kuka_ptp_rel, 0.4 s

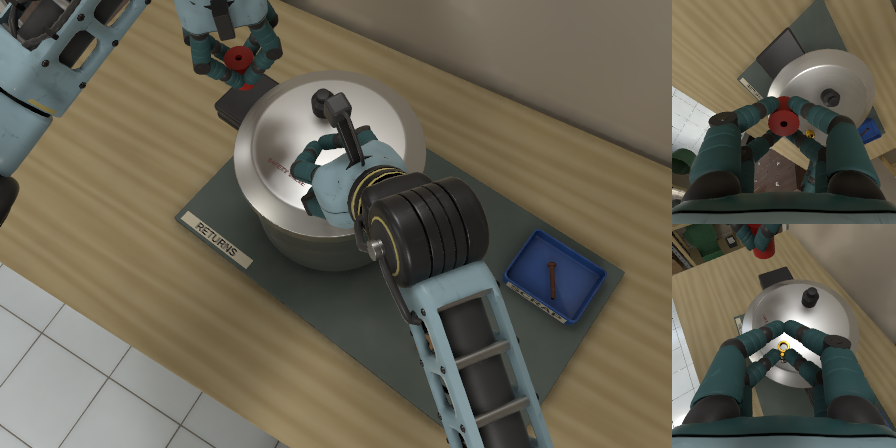R joints 55 3 -48 76 -129 64 -101, 591 127 260, 36 65 -67, 87 -49 0, 0, tips 19 -6 130, 19 7 131, -19 7 131, -19 -11 131. L joints 80 17 -42 39 47 -108 144, 635 263 290, 0 0 -100, 68 -73 0, 8, tips 19 12 130, 19 -13 130, -19 -6 131, -19 8 130. Torso joints 794. Base. Camera 344 -61 807, 32 24 -92, 52 -86 -5

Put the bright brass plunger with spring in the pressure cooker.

R: PTP_REL {A1 1.33, A2 -2.31, A3 -0.40, A4 -4.01, A5 -0.03, A6 -1.27, A7 -0.86}
L: PTP_REL {A1 0.01, A2 -0.01, A3 0.00, A4 -0.06, A5 0.00, A6 0.03, A7 -0.04}
L: GRIP(0.0)
